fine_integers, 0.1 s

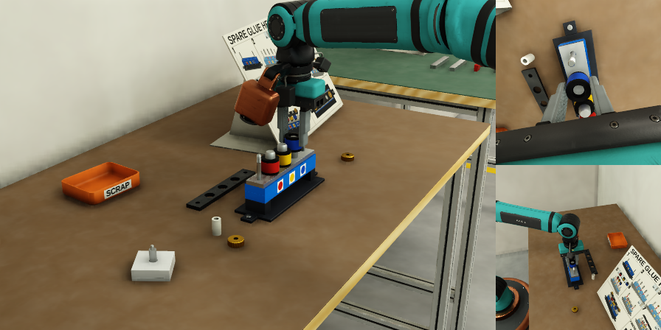R 514 -332 109, 0 0 -100, -97 24 0, 33. Camera 205 878 573, 29 -87 -39, -95 -31 -1
51378,-33243,10851,19412,-24694,-32,3299

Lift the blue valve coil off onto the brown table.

52478,-33304,14895,19411,-24696,-28,143
